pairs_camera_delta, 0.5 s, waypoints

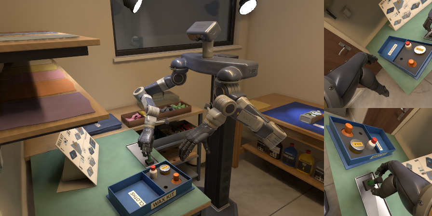R -75 256 1310, 3 94 35, -34 34 -88, 42, tips 15 18 124, 24 75 125, 6 76 125, -10 40 66, -21 39 59. L 135 189 945, 3 94 35, 98 -10 19, 96, tips 15 12 123, 21 -106 124, 4 -106 125, -13 -107 122, -28 -104 102. Base. Camera 1576, -3 -94 -35

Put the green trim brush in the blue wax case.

R: position x=+1 y=+6 z=+2 rotation rx=-0.1 ry=+0.0 rz=+0.1 grip=-10 thumb thumb_x=+0 thumb_y=+5 thumb_z=+0 index index_x=+0 index_y=-5 index_z=+0 middle middle_x=+0 middle_y=-5 middle_z=+0 little little_x=+0 little_y=+0 little_z=+0 | L: position x=+0 y=+0 z=+0
